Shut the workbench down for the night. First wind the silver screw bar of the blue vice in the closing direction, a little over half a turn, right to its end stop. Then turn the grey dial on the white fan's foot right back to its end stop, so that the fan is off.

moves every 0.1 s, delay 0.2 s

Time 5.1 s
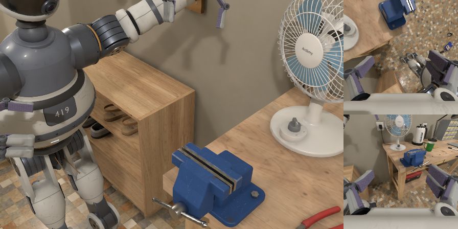C537 R435611391592529526529496404120e320622382 L515590458488591460406477474120e520588526

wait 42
R510513496500500502460
R521526492499501504460
R531537488499501505460
R534541487499501506460
R535544486499502507460
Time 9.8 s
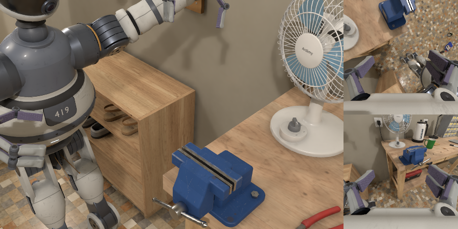C537 R440618389591532526529496404112e322619379 L515590458488591460406477474120e520588526

R536546486499502507460
R536546485498502507460
R536547485498502507460
R536546484498502506462
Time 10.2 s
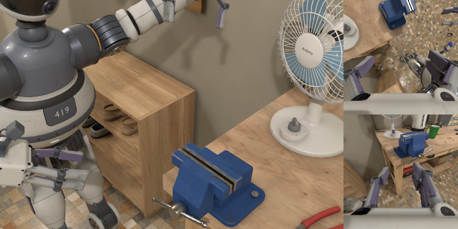C537 R455635384588540525528498404045e334610369 L515590458489591460406477474120e520588526

R537546485499502507500
R538544486499502508500
R540542489498502508500
R542534495498502505500
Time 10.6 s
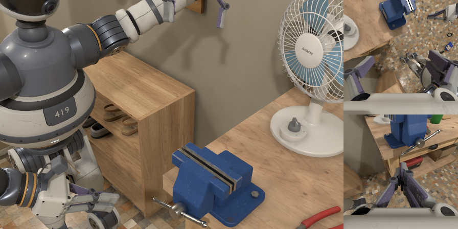C537 R469654379584549524527500404000e354606361 L515590458489591460406477474120e520588526

R543525501498502503500
R541515506499502502500
R535508508499501502500
R521503505499501501500
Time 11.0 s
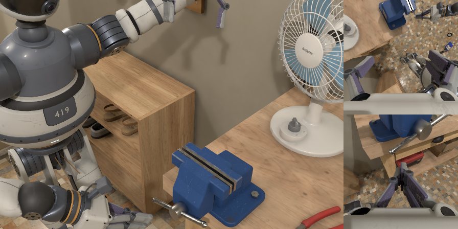C537 R486667378580555522526500403000e377604358 L515590458489591460406477474120e520588526

hold
hold
hold
R501499500
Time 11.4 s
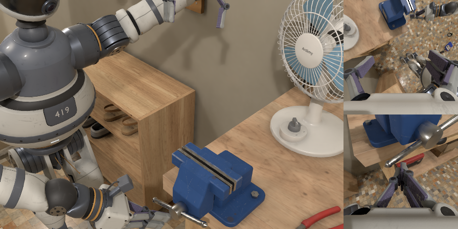C537 R493668380580556521525500403000e391600360 L515590458488591460406477474120e520588526

hold
hold
hold
hold
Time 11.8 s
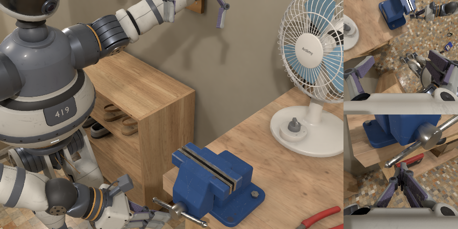C537 R494668380580556521525500403000e391599361 L515590458488591460406477474120e520588526

hold
hold
hold
hold
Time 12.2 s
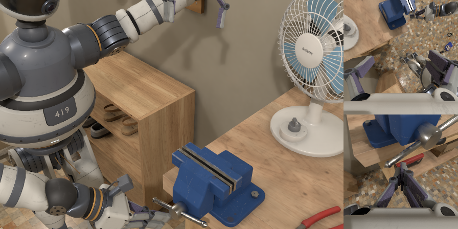C537 R494668380580556521525500403000e391599361 L515590458488591460406477474120e520588526

hold
hold
R496487504
R493474507
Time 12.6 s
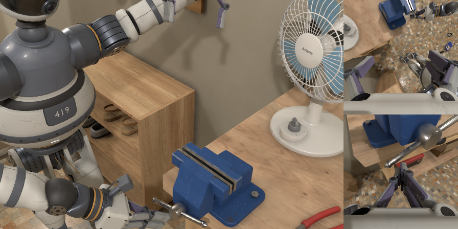C537 R494668380580556521525500403000e391599361 L515590458488591460406477474120e520588526

R493466508
R496468507
R501466505
R505466503
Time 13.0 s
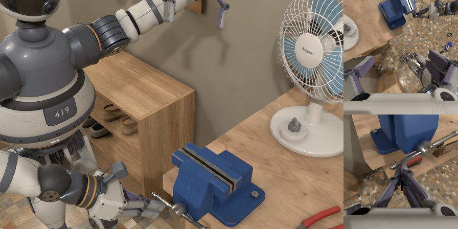C537 R491659382580557520525500403000e389591363 L515590458488591460406477474120e520588526

R512464498e494502498
R518463493e501505498
R526465486
R530472480
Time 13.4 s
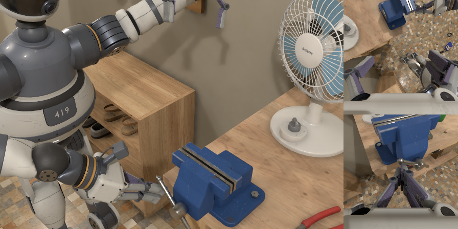C537 R493646382579557520525500403000e385589363 L515590458488591460406477474120e520588526

R530480477
R526484480
R524492481
R523501478
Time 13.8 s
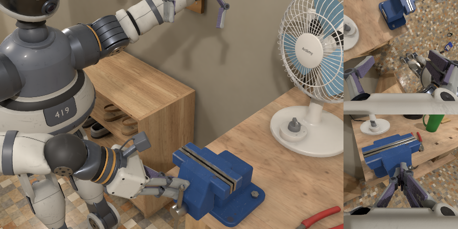C537 R504636375579557522526501403000e390595362 L515590458488591460406477474120e520588526

R521511478
R518516480
R513518485
R509519489
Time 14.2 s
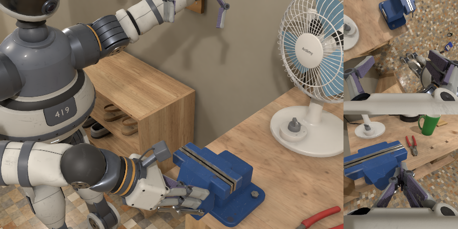C537 R512637368579557522526501403000e399601362 L515590458488591460406477474120e520588526

R505517492
R502514495
R500510497
R499508498
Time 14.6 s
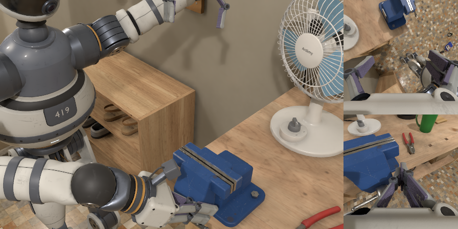C537 R516643364580556521526501403000e403607363 L515590458488591460406477474120e520588526

hold
hold
hold
hold
